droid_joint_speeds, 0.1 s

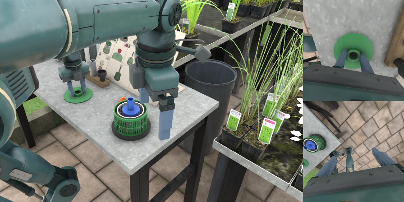R joints -20 136 32 108 -48 81 -144, 397 -273 1077, 0 0 -100, 0 -100 0, 110. L joints 97 80 -124 139 -110 72 -13, 270 291 797, 0 0 -100, 96 26 0, 39. Torso joints 333. Base. Camera 249 -663 1409, 28 76 -58, 94 -33 2

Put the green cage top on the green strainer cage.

[0.00, -0.01, 0.00, 0.00, 0.00, 0.00, 0.00, 0.00, 0.13, -0.05, 0.15, 0.07, 0.23, 0.17, 0.17, 0.67, 0.001, 0.000, 0.000, 0.00]
